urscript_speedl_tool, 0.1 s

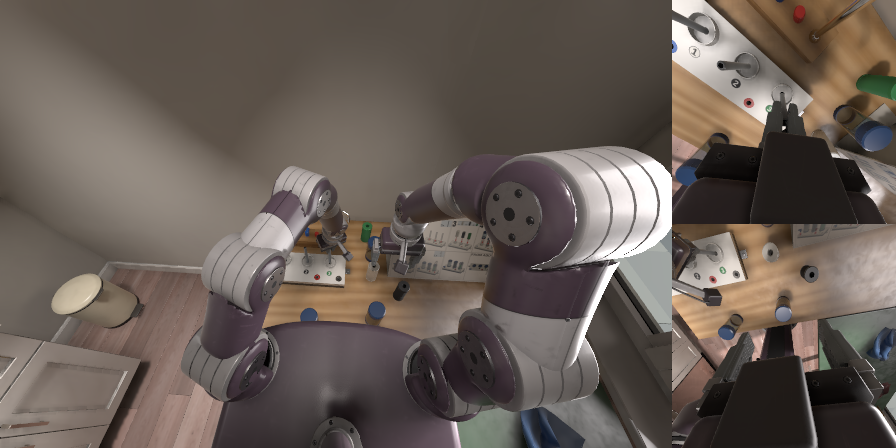R 156 577 299, 0 100 0, 100 0 -7, 94. L -25 776 454, -9 98 19, 90 0 44, 10. Base. Camera 939, 0 81 59, 100 0 0

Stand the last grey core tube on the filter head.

speedl(in_tool([0.000, 0.000, 0.000, 0.00, 0.00, 0.00]), a=5) # right
rq_move(0) # right
speedl(in_tool([-0.001, -0.002, 0.031, -0.06, -0.06, -0.01]), a=5) # left
rq_move(255) # left
set_base([0.000, 0.000, 0.00])
